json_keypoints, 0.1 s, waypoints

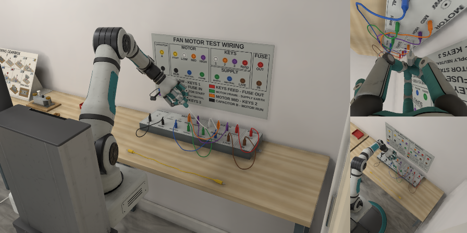R 688 43 177, 25 -65 -72, 78 -31 55, 0, tips 0 -5 133, 10 -2 145, 5 4 134, -6 5 136, -111 -36 130. Base. Camera -489 -626 814, 75 47 -46, 50 -86 -5
{"arm": {"points": [657.2, 120.7, 263.8, 679.8, 46.3, 171.8, 695.4, 40.2, 182.8], "thumb": [0.0, -4.9, 133.4], "index": [9.7, -1.9, 145.4], "middle": [5.1, 4.3, 134.2], "ring": [-5.6, 4.7, 135.6], "little": [-111.3, -35.8, 130.0]}, "base": [0.0, 0.0, 0.000]}

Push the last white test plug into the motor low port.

{"arm": {"points": [696.5, 162.1, 217.9, 722.3, 78.8, 134.2, 740.3, 69.3, 154.1], "thumb": [0.0, 12.2, 115.2], "index": [-2.2, 0.9, 138.3], "middle": [-6.5, -8.8, 118.2], "ring": [7.4, -10.3, 119.1], "little": [-111.6, -35.8, 129.7]}, "base": [0.2, -0.1, 0.000]}
